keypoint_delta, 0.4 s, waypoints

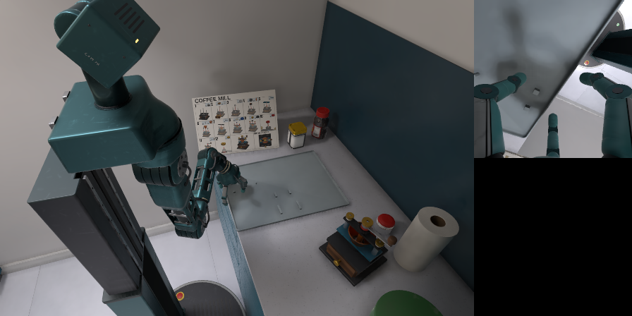R -70 953 799, 0 100 -1, -97 -1 -24, 99, tips 0 -58 153, 50 29 153, -50 29 153. Base. Camera 991, -3 68 73, 100 4 0

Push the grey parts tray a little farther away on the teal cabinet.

R503518501504500501496500499t500500500i500500500m500500500 B500500500
